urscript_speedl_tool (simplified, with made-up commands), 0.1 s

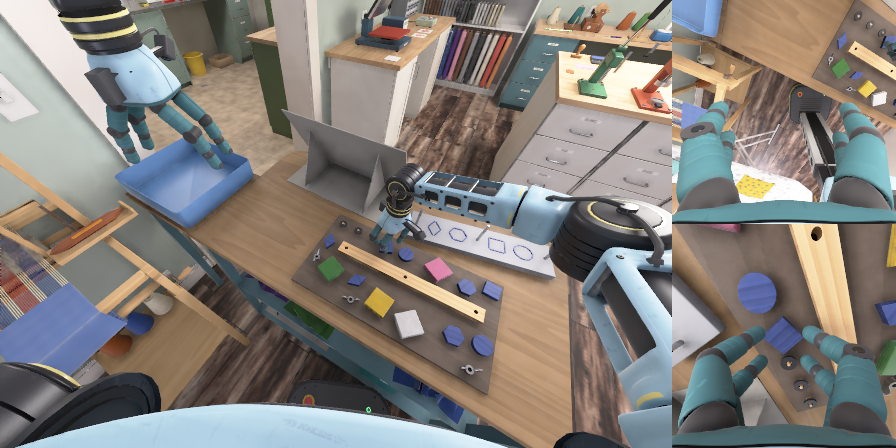R 153 561 384, 0 100 0, -81 0 -59, 38, tips 19 -27 131, 19 27 131, -19 27 131, -19 -27 131. L -244 213 313, 0 100 0, 99 0 -11, 112, tips 19 66 131, 19 -66 131, -19 -66 131, -19 66 131. Base. Camera 615, 0 78 62, 100 0 0

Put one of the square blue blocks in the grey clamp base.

right: speedl(in_tool([0.004, 0.005, 0.056, 0.00, 0.00, 0.00]), a=5)
right: rq_move(168)
right: set_thumb([0.000, 0.000, 0.000])
right: set_index([0.000, 0.000, 0.000])
right: set_middle([0.000, 0.000, 0.000])
right: set_ring([0.000, 0.000, 0.000])
left: speedl(in_tool([0.000, 0.000, 0.000, 0.00, 0.00, 0.00]), a=5)
left: rq_move(0)
left: set_thumb([0.000, 0.000, 0.000])
left: set_index([0.000, 0.000, 0.000])
left: set_middle([0.000, 0.000, 0.000])
left: set_ring([0.000, 0.000, 0.000])
set_base([0.000, 0.000, 0.00])
